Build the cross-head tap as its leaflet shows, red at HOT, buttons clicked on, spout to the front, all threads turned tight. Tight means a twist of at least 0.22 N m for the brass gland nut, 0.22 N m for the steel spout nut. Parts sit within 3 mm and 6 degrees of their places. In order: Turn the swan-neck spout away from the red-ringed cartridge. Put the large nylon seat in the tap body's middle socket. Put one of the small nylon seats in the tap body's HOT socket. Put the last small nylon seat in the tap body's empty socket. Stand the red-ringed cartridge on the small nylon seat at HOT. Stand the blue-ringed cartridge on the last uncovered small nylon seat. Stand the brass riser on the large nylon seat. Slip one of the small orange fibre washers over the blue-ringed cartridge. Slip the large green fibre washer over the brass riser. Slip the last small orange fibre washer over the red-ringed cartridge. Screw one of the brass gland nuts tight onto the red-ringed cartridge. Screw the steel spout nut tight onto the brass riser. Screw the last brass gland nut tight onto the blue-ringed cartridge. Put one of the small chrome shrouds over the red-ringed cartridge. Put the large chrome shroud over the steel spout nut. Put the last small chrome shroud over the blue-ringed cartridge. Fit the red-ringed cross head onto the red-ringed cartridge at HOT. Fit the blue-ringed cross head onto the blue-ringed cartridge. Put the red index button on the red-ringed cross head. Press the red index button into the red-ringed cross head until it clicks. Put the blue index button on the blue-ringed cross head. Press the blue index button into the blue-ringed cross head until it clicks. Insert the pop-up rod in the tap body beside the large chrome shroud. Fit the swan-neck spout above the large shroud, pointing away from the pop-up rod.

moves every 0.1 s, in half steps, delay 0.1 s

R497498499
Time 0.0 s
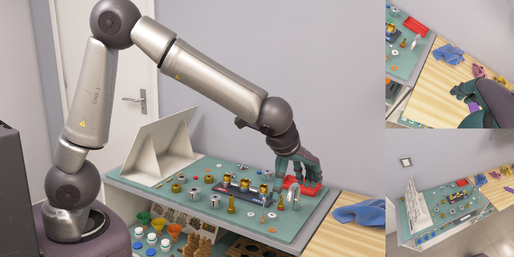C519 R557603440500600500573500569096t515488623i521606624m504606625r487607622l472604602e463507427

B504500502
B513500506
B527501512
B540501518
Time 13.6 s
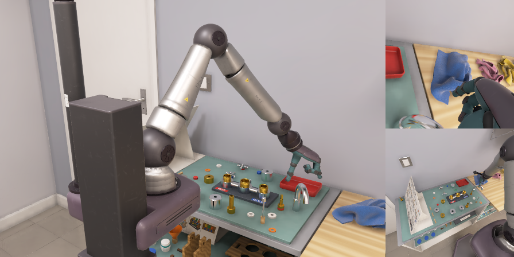C519 R596641533500600500599500516072t515488623i515605623m506543575r490540566l479539560e512523514

hold
hold
hold
hold
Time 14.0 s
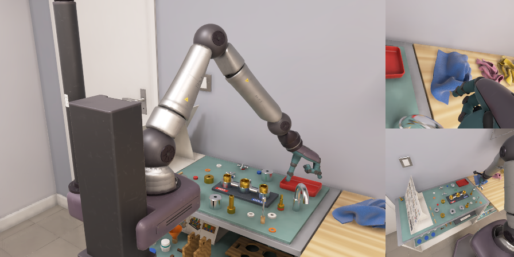C519 R596641533500600500599500516072t515488623i515605623m506543575r490540566l479539560e512523514

hold
hold
hold
hold
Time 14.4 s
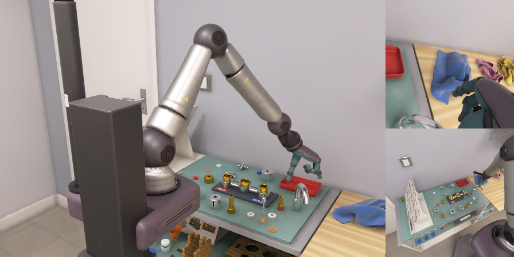C519 R596641533500600500599500516072t515488623i515605623m506543575r490540566l479539560e512523514

R490490498500488500500t501502501i500496501
R480482496500476500500t500512502i499482498
R466488494500460500500i499482496
R456500492500448500500t500513501i500484488
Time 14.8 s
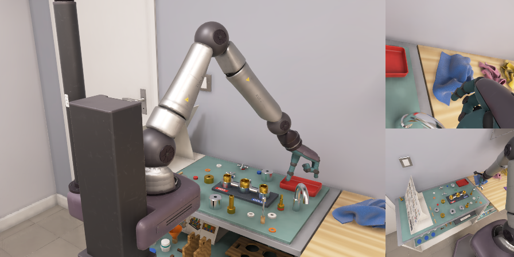C519 R594640533500600500597501523059t515494624i515592623m506543575r490540566l479539560e513521511

R451512495500438500500i501488486
R449516496502434499500t500503498i501491489
R447516497502434499500t500501497i501497495
R447516497503434501500t500505492i500499499
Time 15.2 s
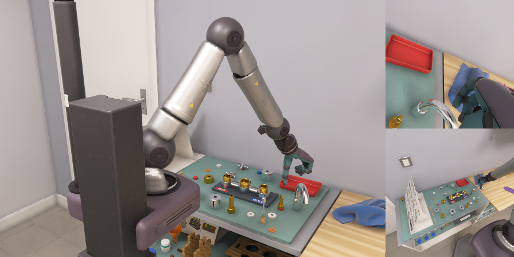C519 R586642532500600499584501554041t515504625i516576608m506543575r490540566l479539560e521518490

R447520497503434501500t501511484
R449524496503434501500t501511484
R448538494503434501500t500505497i500498499m500500499
R451552495503438501500t499502504i501494498m500500497r500500498l500501498
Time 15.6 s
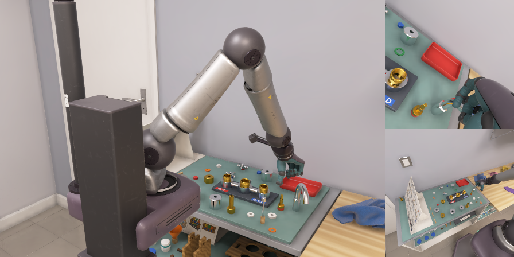C519 R578646531500600499559501581028t516516609i516575608m506543575r490540566l479539560e530523466

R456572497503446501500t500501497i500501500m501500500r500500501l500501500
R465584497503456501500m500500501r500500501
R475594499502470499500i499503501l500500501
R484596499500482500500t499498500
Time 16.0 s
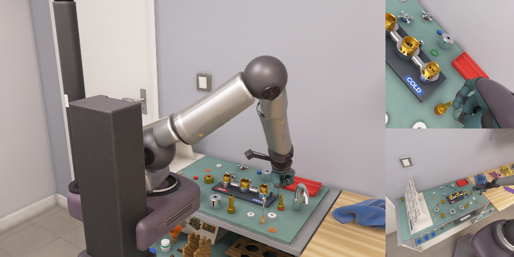C519 R572657531500600500532500595027t516518607i516575607m506543574r490540566l479540560e540538451

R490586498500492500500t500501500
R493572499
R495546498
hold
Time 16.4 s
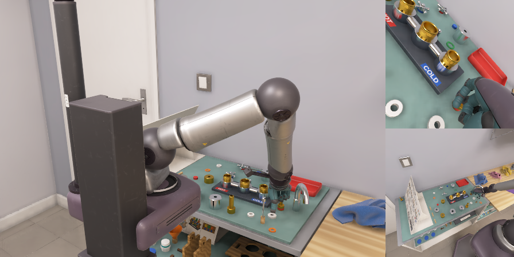C519 R570671531500600500527500596026t516518607i516575608m506544574r490540566l479539560e548550450

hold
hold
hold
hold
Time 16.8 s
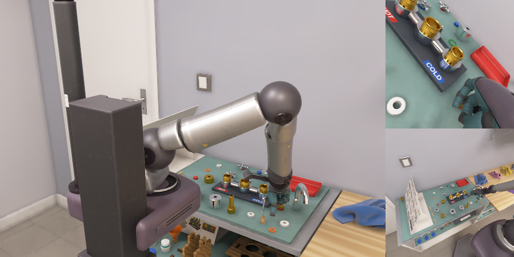C519 R570673531500600500527500596026t516519607i516575608m506544574r490540566l479539560e549553450

R498478501
R501462497500502500500
R511460481500510500500
R523478460500522500500
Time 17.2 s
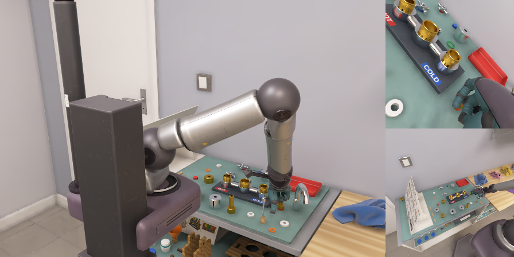C519 R570670530500600500527500596026t516519607i516575608m506544574r490540566l479539560e548551450

R533504444500532500500
R535524440500536500500
R532530447500532500500
R525524459500524500500
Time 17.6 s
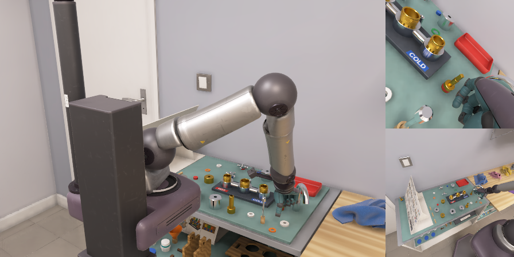C519 R575670522499600500543500590026t516519607i516575608m506544574r490540566l479539560e545547448

R515514475499514498500
hold
R500502496
hold
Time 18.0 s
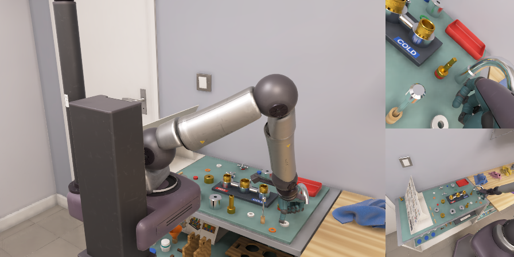C519 R578673518500600500551500586026t516519607i516575608m506544574r490540566l479539560e546548448

hold
hold
R497514499
R497528499
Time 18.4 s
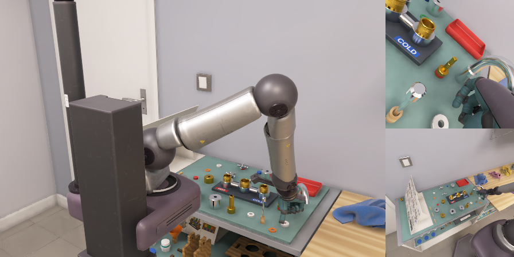C519 R578673518500600499551501586026t516519607i516575608m506544574r490540566l479539560e546548448

R497540499
R498538501t501505500i501495500
R498528501
Ri500495500
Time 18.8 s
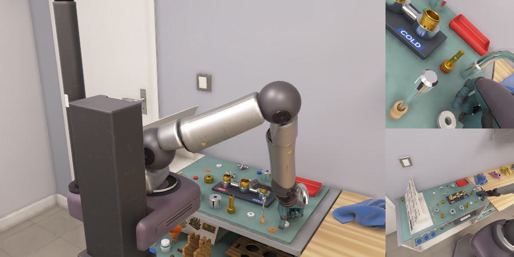C519 R578679518500600499550501586022t517521607i517573608m506544574r490540566l479539560e548552449

R497506499i500495500
Ri501495500
Rt500502500i501495500
Rt500504499i501495500
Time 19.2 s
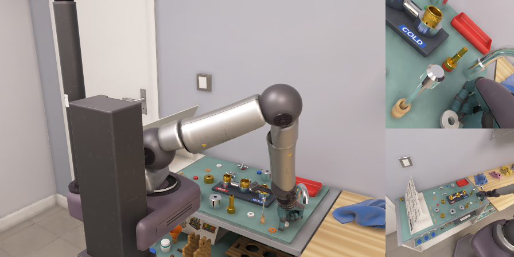C519 R578680518500600499550500586017t517524607i517567608m506544574r490540566l479539560e549554449

Rt500501499i500499499
Rt500502498i500497498m500500498r500500498l500500498
Rt500503499m500500497r500500497l501500497
Rt500504499i500496499m500500497r500500497
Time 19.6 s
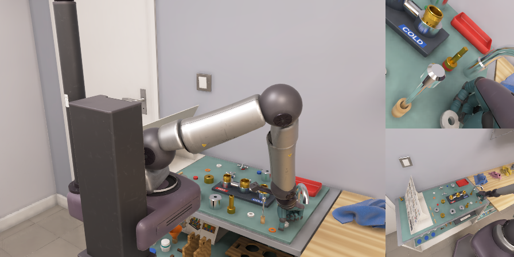C519 R578681518500600499551501586015t517525606i517566607m506544573r490540565l478539558e549554449

Rm500500497r500500497l501500498
Rm500500497r500500497l500500498
R499498503t500502499m500500497r500500497l500500498
hold
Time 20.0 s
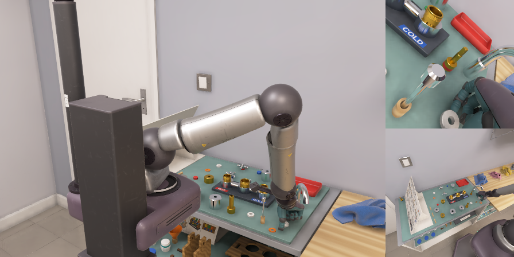C519 R578680518500600499550501586014t517526606i517566608m506544569r490540561l479540555e549554449

Rm500500497r500501498l500501498
hold
hold
R497494499i501495498m500501498r499501498l500501499
